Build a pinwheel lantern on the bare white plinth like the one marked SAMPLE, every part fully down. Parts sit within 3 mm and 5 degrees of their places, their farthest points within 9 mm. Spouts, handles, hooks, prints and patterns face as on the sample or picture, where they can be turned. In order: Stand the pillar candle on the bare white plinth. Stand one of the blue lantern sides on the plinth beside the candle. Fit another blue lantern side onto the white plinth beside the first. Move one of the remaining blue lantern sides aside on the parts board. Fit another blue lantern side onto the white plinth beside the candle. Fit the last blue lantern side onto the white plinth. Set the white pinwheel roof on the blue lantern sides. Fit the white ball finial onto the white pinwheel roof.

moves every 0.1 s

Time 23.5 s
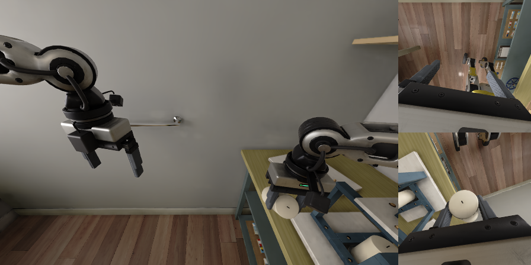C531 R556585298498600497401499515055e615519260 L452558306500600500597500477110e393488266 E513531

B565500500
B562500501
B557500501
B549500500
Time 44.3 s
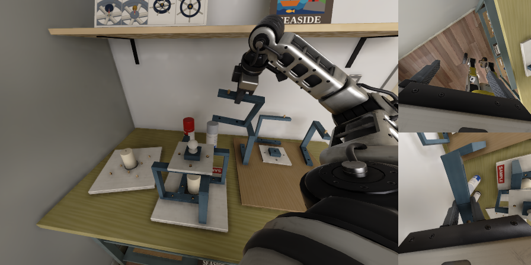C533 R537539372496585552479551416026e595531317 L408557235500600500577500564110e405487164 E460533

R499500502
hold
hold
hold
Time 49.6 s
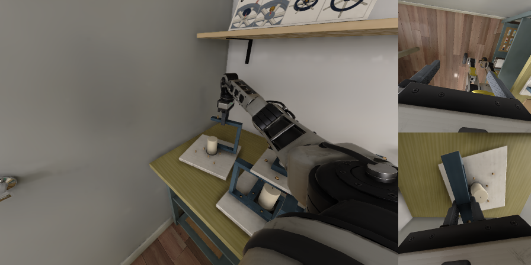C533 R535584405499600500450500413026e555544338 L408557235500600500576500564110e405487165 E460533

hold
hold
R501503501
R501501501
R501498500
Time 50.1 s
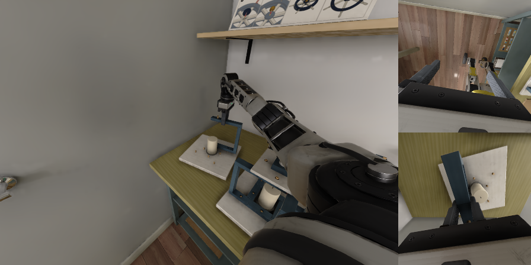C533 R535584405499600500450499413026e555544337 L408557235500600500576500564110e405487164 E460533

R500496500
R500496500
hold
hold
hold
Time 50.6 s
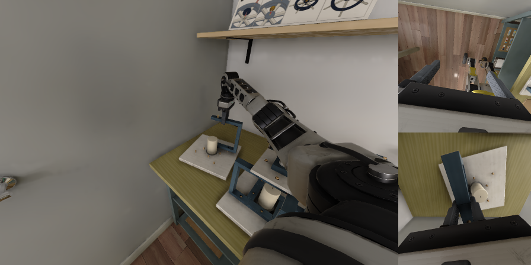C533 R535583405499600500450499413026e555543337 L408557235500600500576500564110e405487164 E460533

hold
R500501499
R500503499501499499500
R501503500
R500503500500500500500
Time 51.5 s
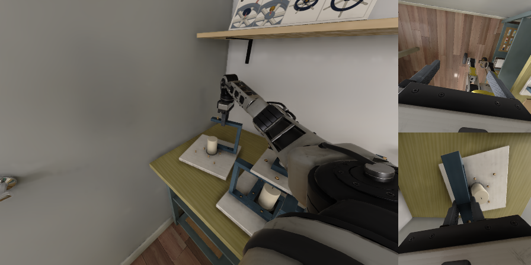C533 R535586405500600501451501413026e556545337 L408557235500600500576500564110e405487164 E460533

hold
hold
R500508499
R500514499
R500517500
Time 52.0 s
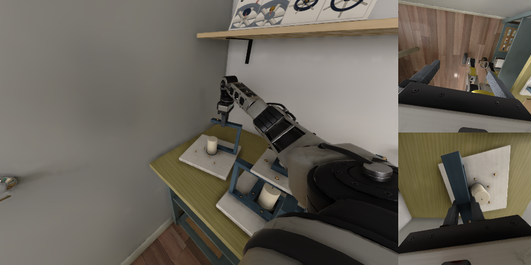C533 R535587405500600501451501413026e556546337 L408557235500600500576500564110e405487165 E460533

R501518500
R501519500
hold
hold
R501510501
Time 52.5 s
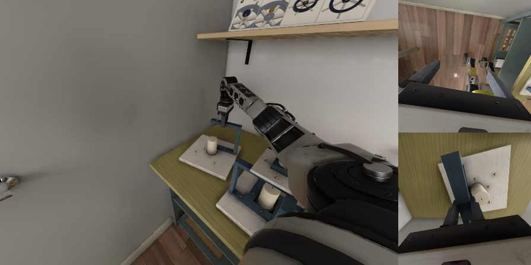C533 R535587406500600502451501413026e556546338 L408557235500600500576500564110e405487165 E460533

R501503501
R501501500
hold
hold
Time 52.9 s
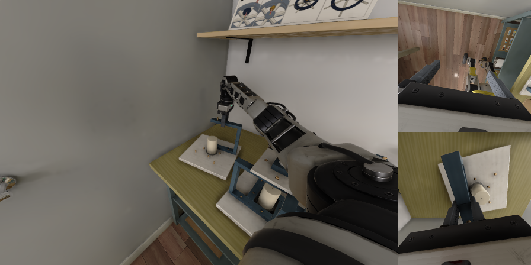C533 R535587405500600501451501413026e556545337 L408557235500600500576500564110e405487164 E460533

hold
hold
R500501499499500500519
hold
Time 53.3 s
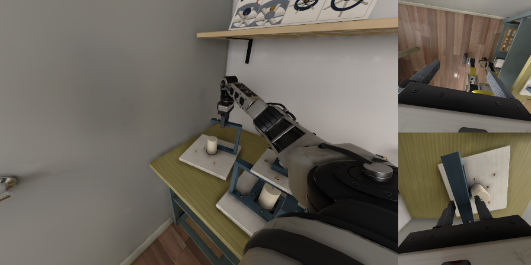C533 R535588405500600500451500413045e556545337 L408557235500600500576500564110e405487164 E460533

R500500500
hold
hold
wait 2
Re503496500
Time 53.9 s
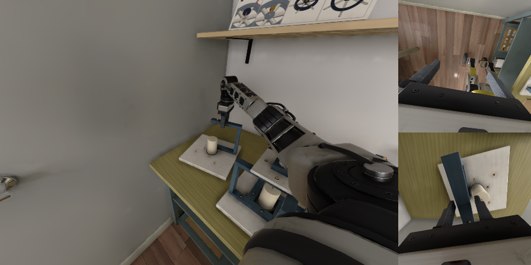C533 R535587405500600500451500413045e556545337 L408557235500600500576500564110e405487164 E460533

Re505493500
Re506491500
Re506490500
hold
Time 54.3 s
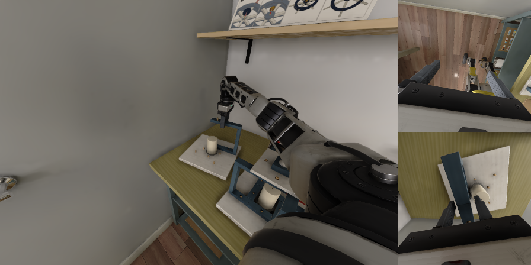C533 R535587405500600500451500413045e558542337 L408557235500600500576500564110e405487164 E460533

Re504491500
hold
Re504491499
hold
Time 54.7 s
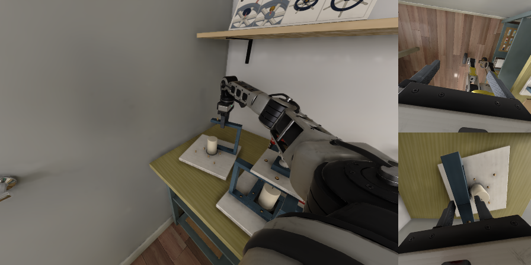C533 R535588405500600500451500413045e559538337 L408557235500600500576500564110e405487164 E460533

hold
hold
R500494500500500500508
R501486500500501500500
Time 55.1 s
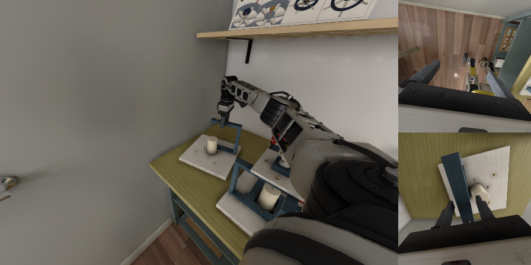C533 R535587405500600500451500413053e559537337 L408557235500600500576500564110e405487164 E460533

R506477496500503500500
R514472491500507500500
R526474485500513500500e534490489
R537481479500517500500
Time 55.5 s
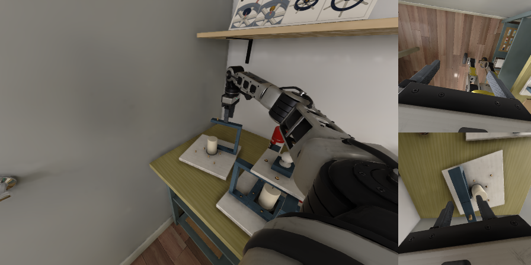C533 R541576402500600501442501419053e567534335 L408557235500600500576500564110e405487164 E460533

R543489475500519500500
R544493474500519500500
R546496474499519500500
R547497473499519500500
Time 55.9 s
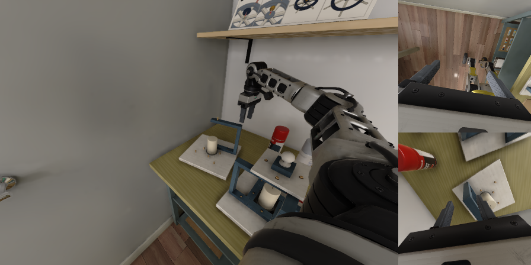C533 R560572391500600501422501438053e586532325 L408557235500600500576500564110e405487164 E460533

R547499473499519500500
R547500474500519500500
R547501474500519500500
R547501473500519500500
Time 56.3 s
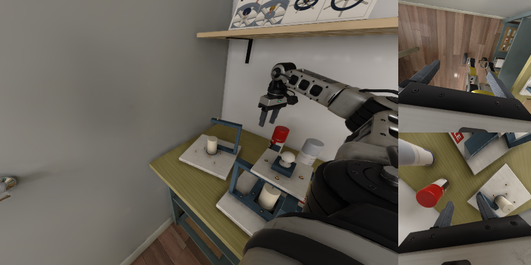C533 R578572381500600501409501459053e601530311 L408557235500600500576500564110e405487164 E460533

R547501473499519500500
R547501474499519500500
R547501475500519500500e516496470
R547501474500519500500e514498471
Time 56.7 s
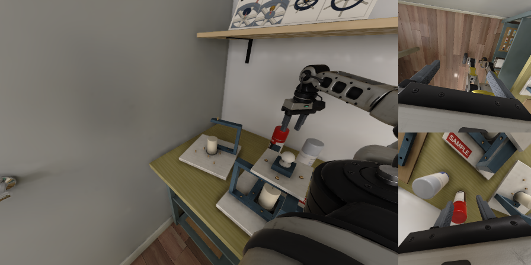C533 R598573370500600500401500487053e609527297 L408557235500600500576500564110e405487164 E460533

R547501474500519500500e512500470
R547502474500519500500
R547502474500518500500
R547502474500519500500
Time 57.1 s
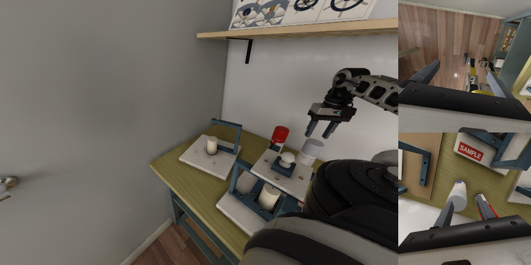C533 R621574357500600501402500518053e614526285 L408557235500600500576500564110e405487164 E460533

R547501474500519500500e505501483
R547501474499519500500
R546502474499519500500
R546502474500519499500
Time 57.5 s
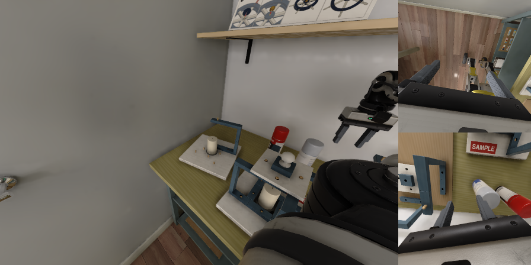C533 R641574346500600500411500545053e615526279 L408557235500600500576500564110e405487164 E460533

R545502475500518499500
R543503476500517500500
R536504481500515500500
R528506485500512499500
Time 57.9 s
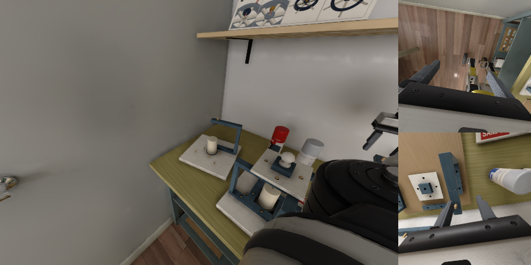C533 R657575336499600500424499564053e615526278 L408557235500600500576500564110e405487164 E460533

R517507491500507499500
R509507495500504499500
R504505498
hold
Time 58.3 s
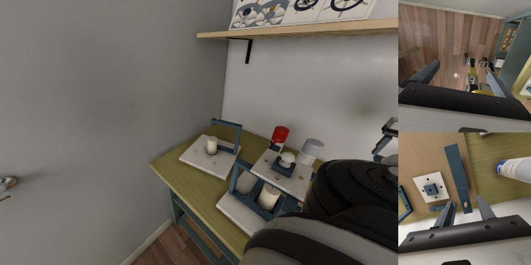C533 R664578333501600500430500572053e615527279 L408557235500600500576500564110e405487164 E460533

hold
hold
hold
R500506500500499501500
R499513500e501510501
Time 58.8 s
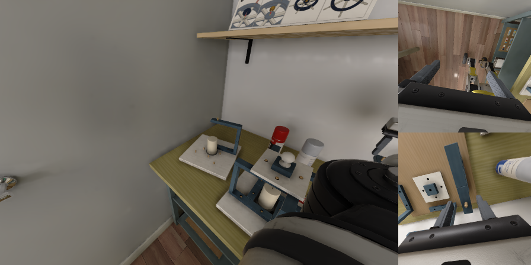C533 R664579333500600500430500572053e615527279 L408557235500600500576500564110e405487164 E460533

R499520500
R500524500499500500500
R500520500
R500513501
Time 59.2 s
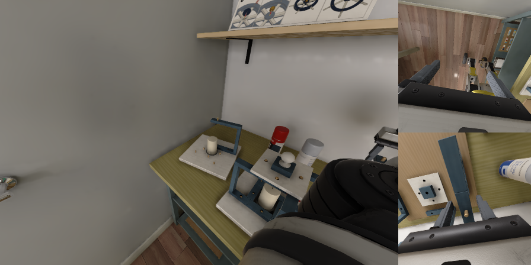C533 R664588333500600499430500571053e615532280 L408557235500600500576500564110e405487164 E460533

R500506500
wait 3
R500500500
hold
hold
R500500500500500500460
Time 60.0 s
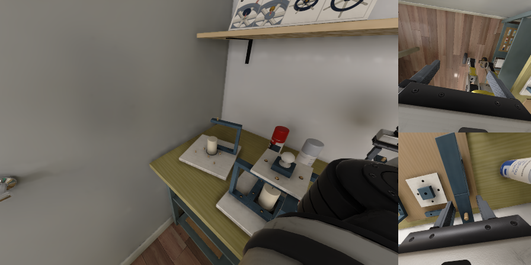C533 R664590333500600500430500571053e615532280 L408557235500600500576500564110e405487164 E460533

R500500500500500500460
R500500500500500500460
R500500500500500500490
R500500500500500500490
R500500500500500500490
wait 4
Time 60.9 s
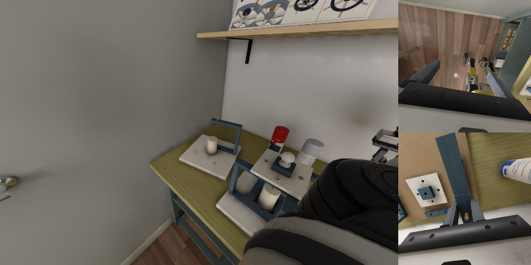C533 R664590333500600500430500571026e615532280 L408557235500600500576500564110e405487164 E460533

R499494501500499500500
R498487503500497500500
R495482509500492499500
R492481516499487499500
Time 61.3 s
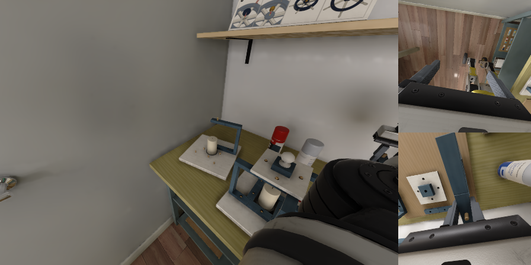C533 R663585335500600500426500567026e615530280 L408557235500600500576500564110e405487164 E460533

R490483521498483499500
R489486524499482498500
R487488525499481498500
R487488525499481498500
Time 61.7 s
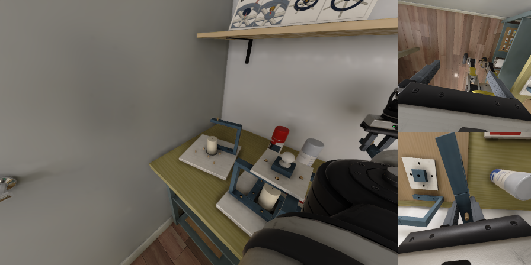C533 R658579344503600498411504546026e613527288 L408557235500600500576500564110e405487164 E460533

R487489526500481498500
R487490526500482497500
R487491525499482497500
R486492525499481498500e491501519
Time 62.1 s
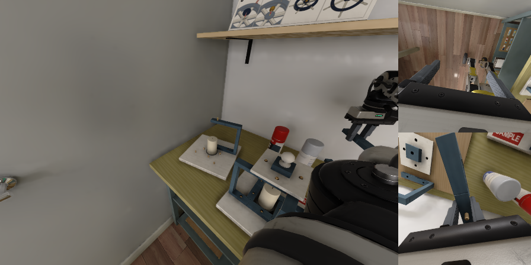C533 R652574355508600499402508519026e610525295 L408557235500600500576500564110e405487164 E460533

R485493525500481498500e492503517
R485494525500481498500
R485494525500481498500
R485494525500481498500
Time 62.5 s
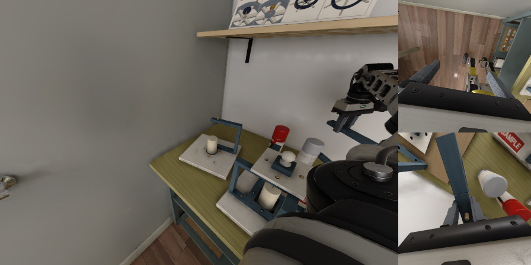C533 R646570366510599501401511491026e606525303 L408556235500600500576500564110e405487164 E460533

R484495524500481497500
R484496524500482497500
R483496524500482498500
R482497524500481498500
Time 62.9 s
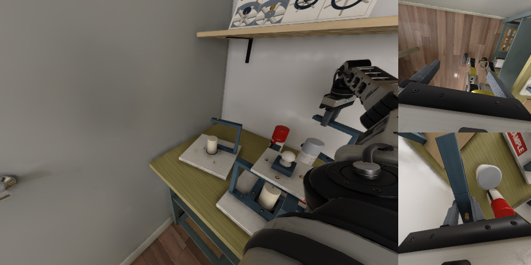C533 R639569377513599505408514464026e601527310 L408556235500600500576500564110e405487164 E460533

R481498524501481498500
R480498523501481498500
R479498523501481498500e489504513
R477498523501481498500e488503512
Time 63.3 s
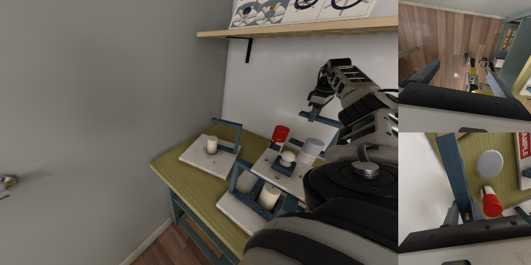C533 R632568385514599509420517442026e596529316 L408556235500600500577500564110e405487164 E460533

R476499523501482499500e488504512
R474499522501482499500e488505512
R473500521501481499500e489503510 Le501499500
R471500520501481499500
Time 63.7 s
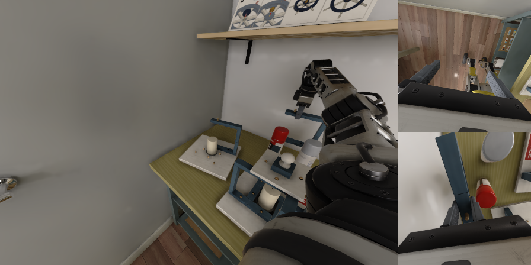C533 R620569396512598515442519421026e591532321 L408558235500600500576500564110e405487164 E460533

R470500519501481499500
R469501518501481499500
R467501517500481500500
R465501516500481500500
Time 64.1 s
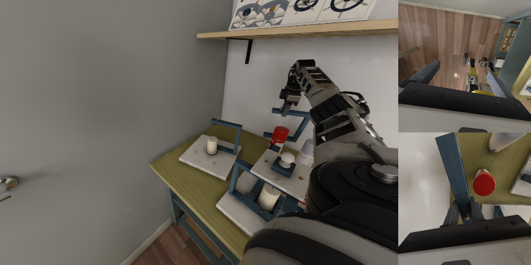C533 R606569404508598519467521408026e585533325 L408557235500600500576500564110e405487164 E460533

R463502514500481500500
R462502513499481499500
R462502512499482499500
R462502510499483500500
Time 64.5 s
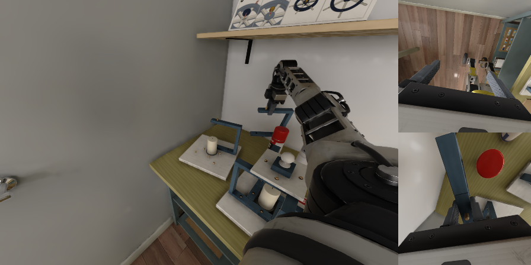C533 R590570410504598520494520402026e579534330 L408557235500600500576500564110e405487164 E460533

R466503507499485500500
R472502505499488500500
R481501503499492500500
R489500502499495500500
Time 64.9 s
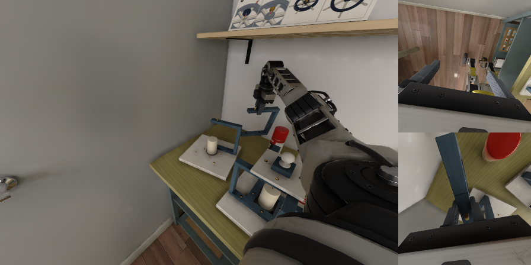C533 R579571412500598519511519402026e574535332 L408557235500600500576500564110e405487164 E460533

R495500501
hold
R500500500
hold
hold
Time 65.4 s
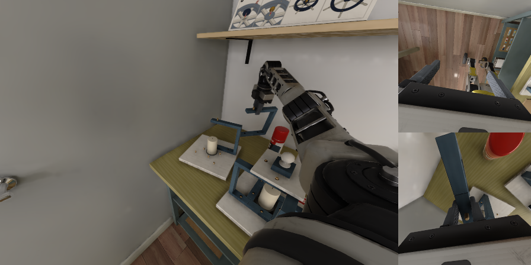C533 R577571412499598518514518403026e573535333 L408557235500600500576500564110e405487164 E460533

B500500505
B500500519
R499499500 B500500534
R498499500 B500500539
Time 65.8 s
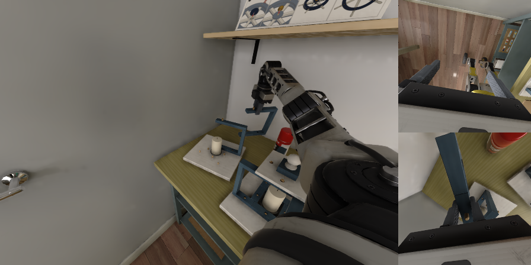C533 R577572412499598518514518403026e573535333 L408557235500600500576500564110e405487164 E460533

B500500530
hold
R503500500
hold
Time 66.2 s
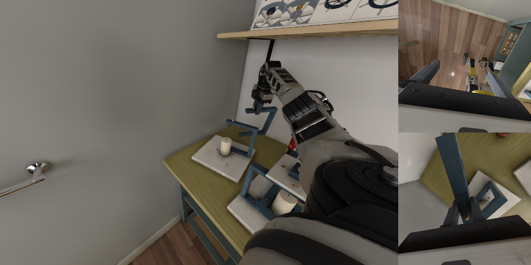C533 R577572412500598518514518403026e573535333 L408557235500600500576500564110e405487164 E460533

hold
hold
R493499500500498500500
R485500501499495500500
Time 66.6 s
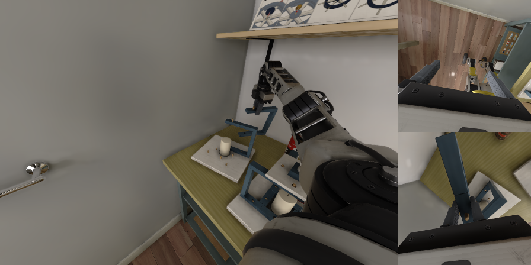C533 R576571413499598518514518403026e573535333 L408557235500600500576500564110e405487164 E460533

R471500503498490499500
R458500504497486499500
R449500503497484499500
R446500501497482499500
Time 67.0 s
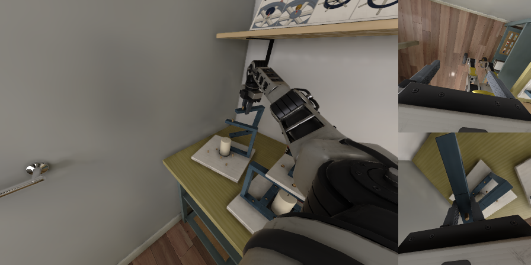C533 R560572414497599514532514406026e564534336 L408557235500600500576500564110e405487164 E460533

R449501499497481498500
R454502497497481498500
R460504495497481498500
R467508493497482498500
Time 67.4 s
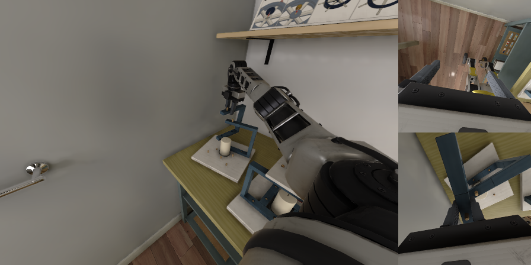C533 R540573413497600508558509419026e553533338 L408557235500600500576500564110e405487164 E460533

R475512492496482498500
R481514492496483497500
R488513494497485497500
R493511496498488498500
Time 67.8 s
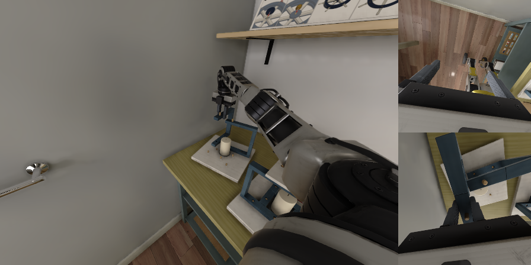C533 R531578410499600502576502435026e548535339 L408557235500600500576500564110e405487164 E460533

R498510498499492498500
R499509499
R499505499500499499500
hold
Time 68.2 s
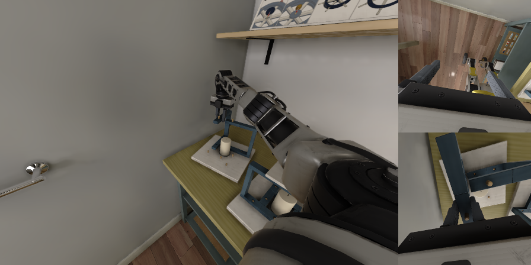C533 R530582409501600501581500441026e547537339 L408557235500600500576500564110e405487164 E460533

hold
hold
hold
R502504501500499501500
R503507500499499502500
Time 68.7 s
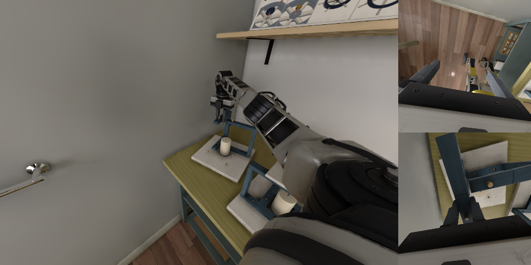C533 R530583409501600501581500442026e547537339 L408557235500600500576500564110e405487164 E460533

R503508500
R502505499
R502503498
hold
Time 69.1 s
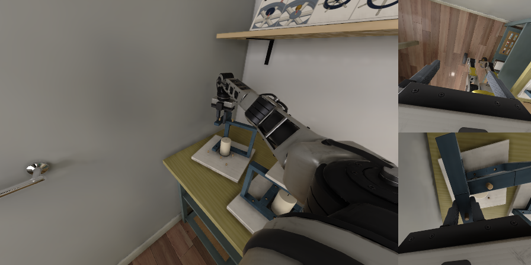C533 R531585409499600501582501442026e549539339 L408557235500600500576500564110e405487165 E460533

R502504499
R502506499
R502508500
R502510500
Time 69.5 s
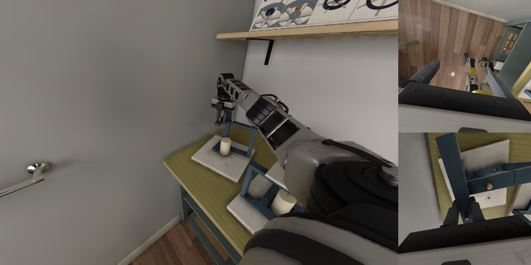C533 R531585409499600501582502442026e550539339 L408558235500600500576500564110e405487165 E460533

R502511500
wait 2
R502507500
R502503500
R502499500
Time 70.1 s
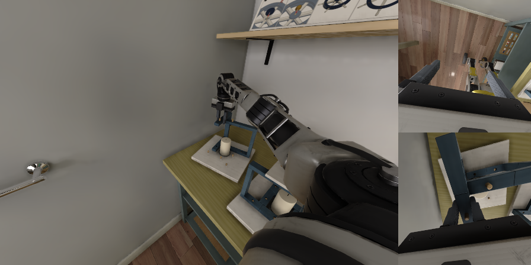C533 R531585409499600501582502442026e550539339 L408558235500600500576500564110e405487165 E460533

R502496500
hold
hold
hold
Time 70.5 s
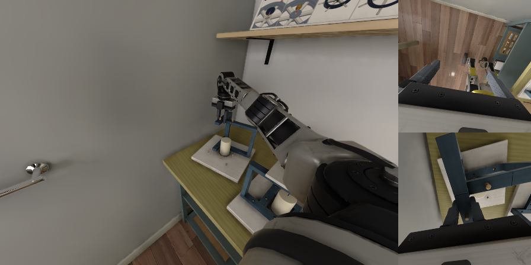C533 R532584408499600500581501442026e549538339 L408557235500600500576500564110e405487164 E460533

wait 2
R499500500
R498500500500500499500
R498501500
R499502500
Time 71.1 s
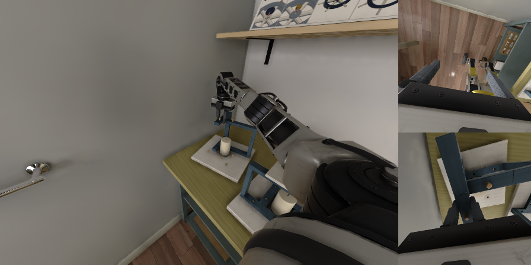C533 R531584408500600500581500442026e548538339 L408557235500600500576500564110e405487164 E460533

R501504500
R501505500
hold
R500502500
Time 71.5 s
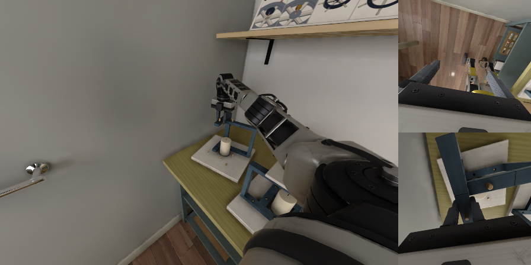C533 R531585408500600500581500442026e549539339 L408557235500600500576500564110e405487165 E460533

hold
hold
R500507500
R500514500
R500517500
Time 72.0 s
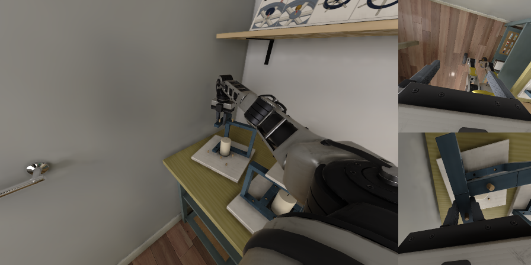C533 R531587409500600500582500442026e549540339 L408557235500600500576500564110e405487165 E460533

R500516500
R500517500
hold
hold
R500509501
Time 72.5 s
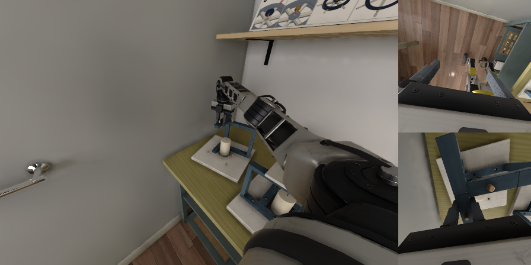C533 R531588409500600501582500442026e548540340 L408558235500600500576500564110e405487165 E460533

R500502501
R500501500
R500500500
hold
